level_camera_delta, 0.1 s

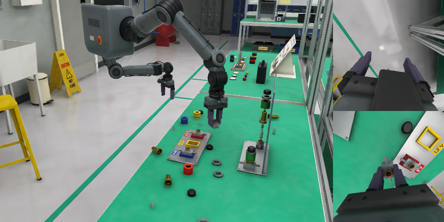R 222 590 1281, 0 100 0, -93 0 -36, 30. L 11 763 2108, 0 100 0, 62 0 -78, 94. Base. Camera 1468, 0 39 92, 100 0 0

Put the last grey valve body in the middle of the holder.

R480499482499483499489 B500500500
